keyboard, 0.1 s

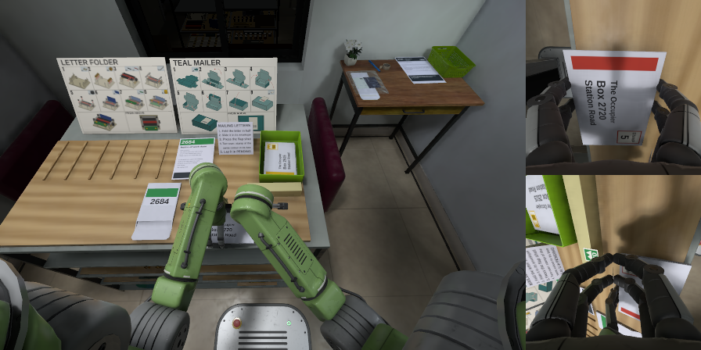R -29 636 331, -3 88 47, 0 48 -88, 0, tips 19 -6 146, 18 6 146, -18 6 146, -18 -7 146. L -144 693 288, -7 100 0, 0 0 100, 115, tips 18 66 147, 18 -65 147, -18 -65 147, -18 66 147. Base. Head 0 55. Camera 726, 0 82 57, 100 0 0

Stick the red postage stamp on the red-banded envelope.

R> a1 f1 s1 L> x15
